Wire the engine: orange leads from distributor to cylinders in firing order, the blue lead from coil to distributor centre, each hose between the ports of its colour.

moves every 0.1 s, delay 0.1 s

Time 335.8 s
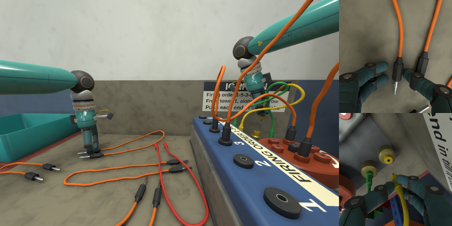C514 R588528353540591497559477578001t500491645i512509647m488510647e594465287 L428558342499600499549500413022t500520646i512481646m488481647e403495272 E496513

R500518500
R500508501 Lt500501500
hold
hold
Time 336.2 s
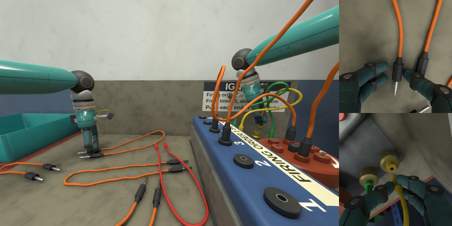C514 R588535353540591497559477578001t500491645i512509647m488510647e594469287 L428558342499600500549500413022t500520646i512481646m488481647e403495272 E496513

hold
R500500500
hold
hold
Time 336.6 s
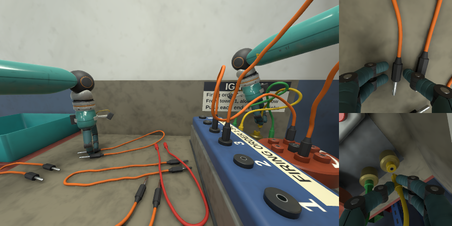C514 R588535353540592497559477578001t500491645i512509647m488510647e594469287 L428558342499600500549500413022t500521646i512481646m488481647e403495272 E496513

hold
Lm500499500
hold
hold
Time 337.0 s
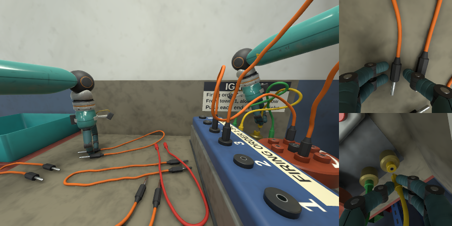C514 R588535353540592497559477578001t500491645i512509647m488510647e594469287 L428558342500600500549500413023t500521646i512481646m488481646e403495272 E496513

hold
Li500498501
hold
Lt500498500i500501501m500502500
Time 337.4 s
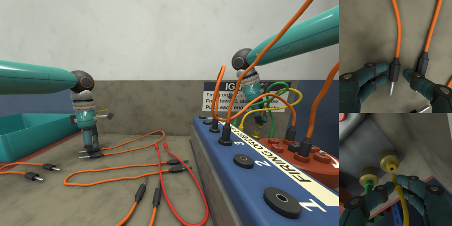C514 R588535353540592497559477578001t500491645i512509647m488510647e594469287 L428558342500600500549500413023t500521646i512481646m488480646e403495272 E496513

R499502501501499501500 L499501500t500495500i500504500m500505500
R497505502501499502500 Li500505500
R497508502501500502500 Lt500495500i500506500m500505500
R498509501 L499501499t500495500i500505500m500505500
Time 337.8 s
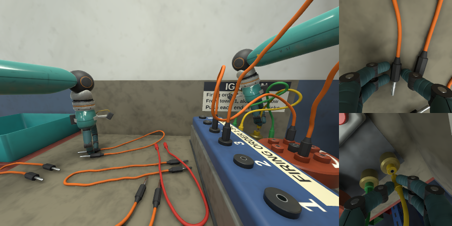C514 R588536353539592498558477578001t500491645i512509647m488510647e595469287 L428558342500600500549500413016t500517646i512484647m488484647e403495272 E496513

R500509500 Lt500499500i500505500m500501500
R501510499t500516493i500479489 Lt500498499i500501499m500502499
R501509499t500518491i500478488m500484493 Lt500493497i500505498m500506498
Rt500520490i500476486m500482492 Lt500487494i500508496m500510496
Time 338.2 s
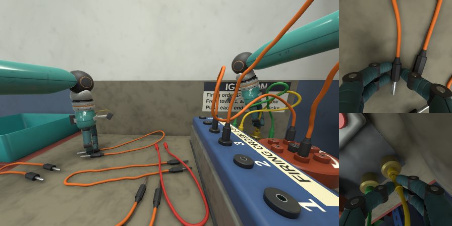C514 R587538354538592499559477577001t500491645i512509647m488510647e595471287 L427559342500600500549500413013t500516646i512486647m488485647e403495272 E496513

Rt500521488i500475485m500481491 Lt500485494i500511496m500511496
Rt500521489
R501507499i500474485 Lm500511496
Lt500487495
